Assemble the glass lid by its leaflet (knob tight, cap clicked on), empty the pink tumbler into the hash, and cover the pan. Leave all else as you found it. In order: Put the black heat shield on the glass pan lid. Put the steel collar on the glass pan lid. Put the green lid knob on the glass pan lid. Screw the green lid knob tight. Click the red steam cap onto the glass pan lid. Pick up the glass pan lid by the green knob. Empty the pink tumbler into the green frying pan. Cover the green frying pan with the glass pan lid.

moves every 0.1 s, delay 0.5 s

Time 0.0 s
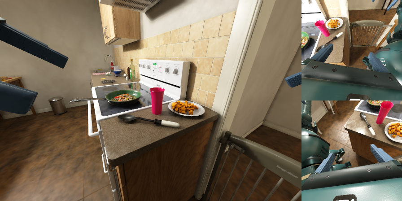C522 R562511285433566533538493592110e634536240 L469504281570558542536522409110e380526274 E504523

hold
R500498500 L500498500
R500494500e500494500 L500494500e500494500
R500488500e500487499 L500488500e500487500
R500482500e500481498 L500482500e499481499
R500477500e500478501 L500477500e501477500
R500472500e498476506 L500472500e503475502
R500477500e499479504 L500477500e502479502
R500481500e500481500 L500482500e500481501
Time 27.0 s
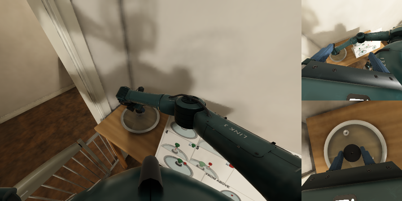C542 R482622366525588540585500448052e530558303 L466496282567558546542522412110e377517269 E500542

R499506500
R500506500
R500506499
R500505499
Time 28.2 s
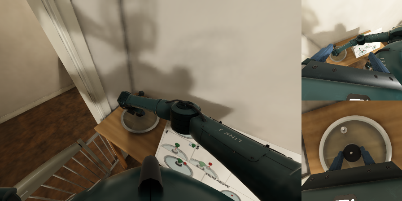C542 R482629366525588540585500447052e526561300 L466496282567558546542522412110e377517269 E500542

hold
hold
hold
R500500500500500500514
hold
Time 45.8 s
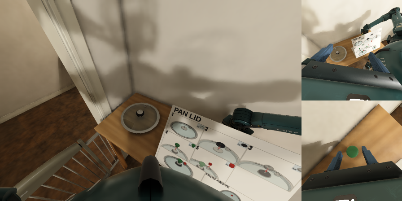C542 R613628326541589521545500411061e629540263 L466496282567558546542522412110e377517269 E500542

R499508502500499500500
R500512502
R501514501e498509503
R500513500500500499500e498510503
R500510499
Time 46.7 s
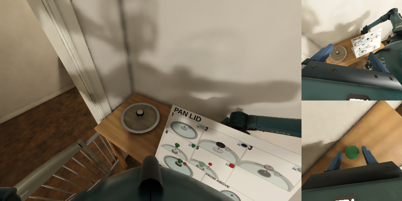C542 R613634327541589521546500411061e628542265 L466496282567558546542522412110e377517269 E500542

R500500500500500500460
R500500500500500500460
R500500500500500500460
R500500500500500500490
R500500500500500500490
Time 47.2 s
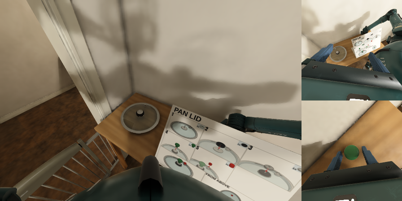C542 R613635327542588521546500411060e628543266 L466496282567558546542522412110e377517269 E500542

R500500500500500500490
hold
hold
hold
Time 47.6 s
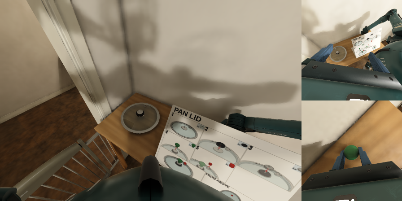C542 R613635327542588521546500411040e628543266 L466496282567558546542522412110e377517269 E500542

hold
R499495501
R497489502500500501500
R493479504500499502500
R487471507499498502500
R477463512499498502500
R469459516498497503500
R461461520498495504500e491487521
R455466522498494504500e484486528
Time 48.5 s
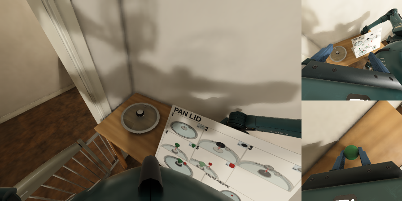C542 R612632327541589521546500411040e628543266 L466496282567558546542522412110e377517269 E500542

R450474524498494503500e480488533
R446480525498493503500e474492537
R444487525498492502500e469494539
R442493525499491502500
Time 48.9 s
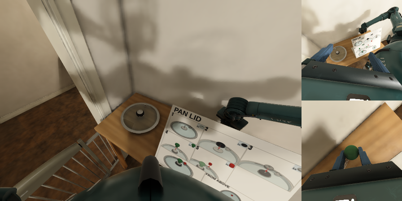C542 R602616332537591521550500413040e628539267 L466496282567558546542522412110e377517269 E500542

R442499523499491501500
R443503522500491501500
R444507521501491500500
R445508520501491500500e456505527
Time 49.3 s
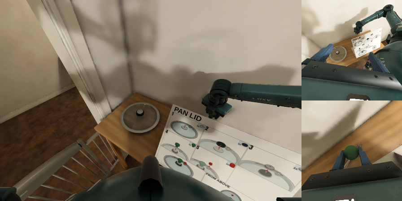C542 R580605342530593522558500418040e619533280 L465495282567558546542522412110e378517269 E500542

R444508518501491500500e454505524
R444506517502491499500e454506520
R443504514503491499500e452505517
R442501512503491499500
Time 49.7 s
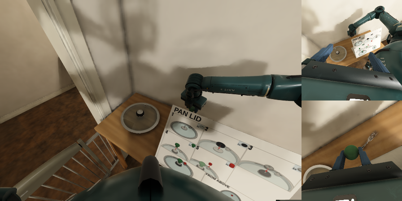C542 R553606353526593525569500428040e599535299 L466496282567558546542522412110e377517269 E500542

R441499510503491499500
R441498508503491498500
R442498506503490498500
R444500505503490499500
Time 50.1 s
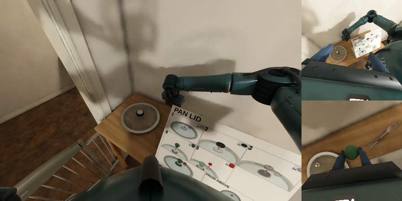C542 R532609359524593529577500436040e584537306 L466496282567558546542522412110e377517269 E500542

R450504505504491499500
R458508504503492499500
R469512503502494499500
R480514502502496500500
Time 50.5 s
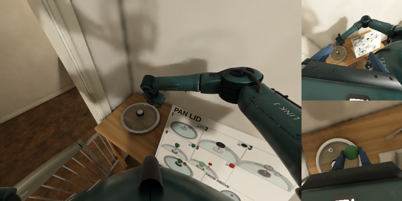C542 R506609363522591535585500447040e562539311 L466496282567558546542522412110e377517269 E500542

R488513501
R493510501501499500500
R497507500
R499504500500499500500
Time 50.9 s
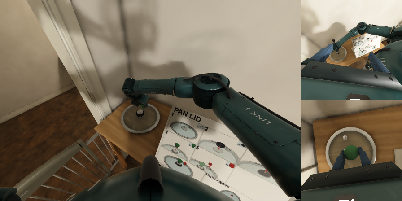C542 R486611365519589541591500458040e543543309 L466496282567558546542522412110e377517269 E500542

hold
hold
hold
hold
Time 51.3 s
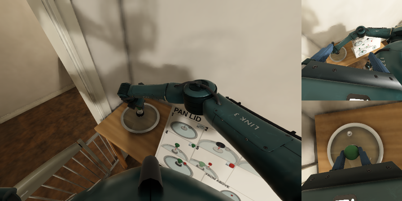C542 R481616365518588543592500460040e535547307 L466496282567558546542522412110e377517269 E500542

R500502500
R501504501
R500506500500501499500
R500506500
R500506500500500500500
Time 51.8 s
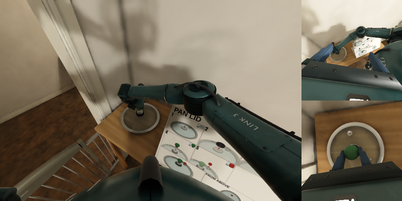C542 R482617365518588543592500461040e535547307 L466496282567558546542522412110e377517269 E500542

R500505500
R500505500
R500505500
hold
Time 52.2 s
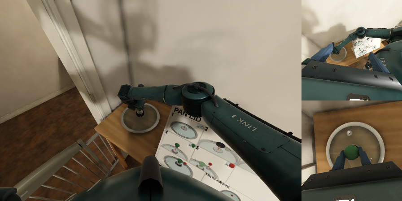C542 R482619365519588543592500460040e535548307 L466496282567558546542522412110e377517269 E500542

R500502500
R500500500500500500500
hold
hold
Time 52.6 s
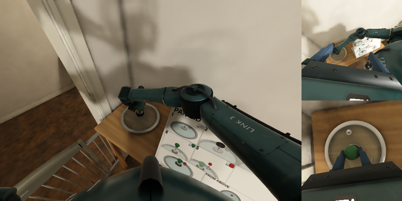C542 R482621366519588543592500460040e534550306 L466496282567558546542522412110e377517269 E500542

hold
hold
hold
R500500500500500500520
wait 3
R500499500
R500495500
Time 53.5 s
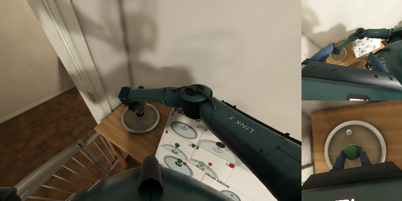C542 R482621366519588543592500460040e534550306 L466496282567558546542522412110e377517269 E500542

R502489500500499500500
R505480499499497501500
R511471498499495501500
R518461496498491501500
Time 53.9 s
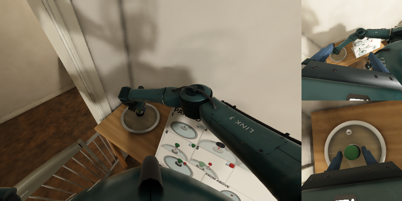C542 R482621366519588543592500460060e534550306 L466496282567558546542522412110e377517269 E500542

R526455495496486501500 L501502501499498500460
R534451494495482501500 L501506504497494500460
R541452491495479501500 L502513510494488500460
R546456489495477501500 L503522517490480501462
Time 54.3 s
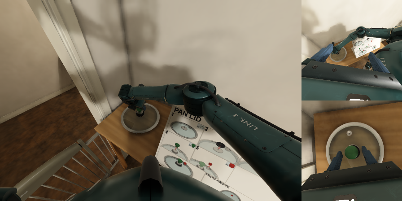C542 R483616365518589543593500462060e537547307 L466496282567558546542522412110e377517269 E500542

R549463488496476500480 L504531523486472501500
R552472486497475500500 L505538527483466501500
R554483484498475500500 L505542529482464501500
R557494482499475500500 L504544530483465502500
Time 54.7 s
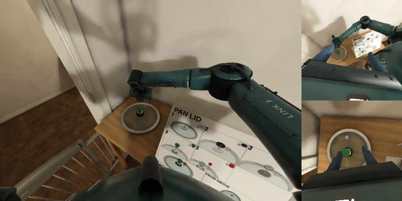C542 R493598363508590542598500480060e557534311 L466497283565559548545520413099e377517269 E500542

R559503480501477500500e560506462 L504545530484467503500
R559509479502481501500 L505545530484469503500
R560512478502484501500 L505545530484470503500e526494523
R560514477502487501500 L505544530485471502500e523493517
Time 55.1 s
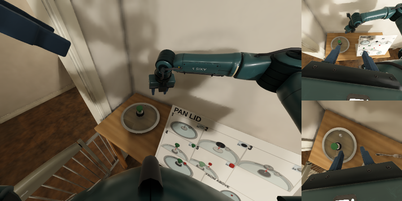C542 R513582358494592538599500515047e585526305 L467509292544570556575506434063e381512273 E500542

R560513477503490502500 L505543529485471500500e521500518
R561511477503493502500 L505543528485472498500e520510521
R561510477503495502500 L506543529486472497500
R561509476502496502500 L506543529486472495500
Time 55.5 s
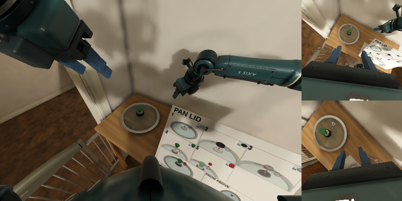C542 R538582350482592535589500546040e611529289 L469528305514584552597498476061e391508283 E500542

R560507475502497502500 L506543528487472493500
R559507474502499502500 L506542529488472492500
R558508473502500501500 L507542530490472492500
R557509471502502501500 L507543530492472493500
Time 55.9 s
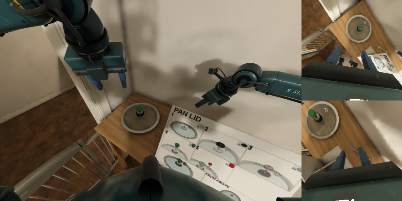C542 R563587341474590536580500559040e628534265 L471546317495594533598499519061e401509292 E500542

R557510467502503501500e496505450 L507544530495472495500
R554513463502504501500e493506452 L507543531498471496500
R548516460501506501500e490505456 L507543531500471498500
R540521456500508500500e488502457 L507543532500471499500
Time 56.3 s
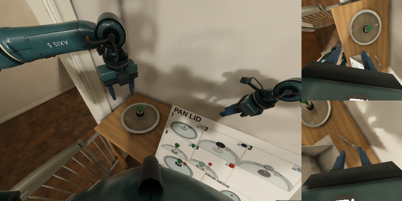C542 R589590330469587538578500563040e635538240 L474565330494599511582499558061e407518299 E500542

R531527453499510499500e485501458 L507544532501471499500
R520533449498511499500e482502458 L507543531501471499500
R510536450498512499500 L507539529501473499500
R502540452497512499500 L505533524501477499500
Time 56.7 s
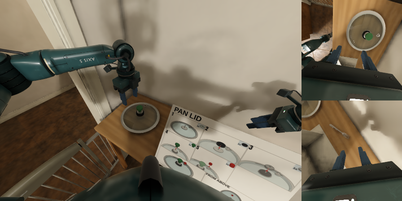C542 R615595314469585543581500559040e633539213 L477584344499600500546500589061e415530305 E500542

R497540458497511499500 L504524518501484500500
R493538466497509499500e490498484 L502514512501491500500e510507500
R493534474498506499500e494502492 L502506506501495499500e504506500
R494529483498504499500e498502497
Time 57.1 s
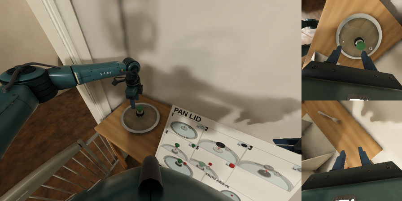C542 R627608294476586545589500546040e625540195 L480603357499600499505501600061e426540309 E500542

R496521490499503499500
R498514495 L500501500
R499508498
hold
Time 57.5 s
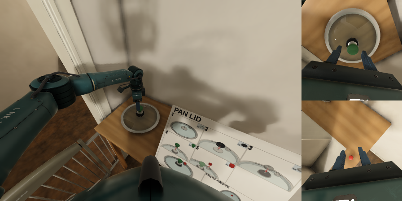C542 R626624278484588545595500532040e621538188 L482612363500600499485500599061e432544310 E500542

R500501500
hold
L500500500
L501501500
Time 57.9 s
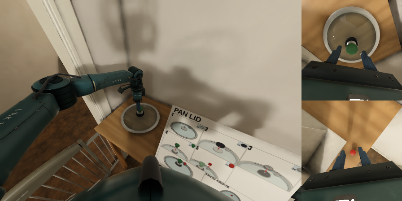C542 R624633274487588545596500529040e621540189 L482613364500600500483500599061e432545309 E500542

L502503501
L504506501
L505509501
L504512501
L502514501
L501514501
